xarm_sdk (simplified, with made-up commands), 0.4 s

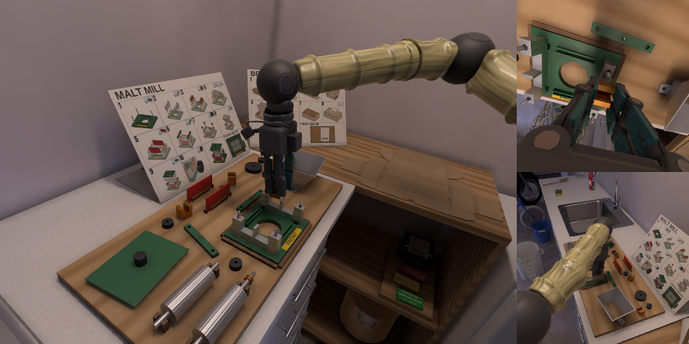R 724 -200 1021, -15 0 -99, -3 -100 0, 23. Base. Camera 519 312 1363, 40 -77 -50, -86 -50 9
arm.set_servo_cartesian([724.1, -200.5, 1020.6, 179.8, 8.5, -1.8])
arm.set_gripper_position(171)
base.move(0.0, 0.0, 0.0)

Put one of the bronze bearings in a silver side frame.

arm.set_servo_cartesian([722.8, -198.8, 1014.0, 179.8, 8.5, -1.8])
arm.set_gripper_position(0)
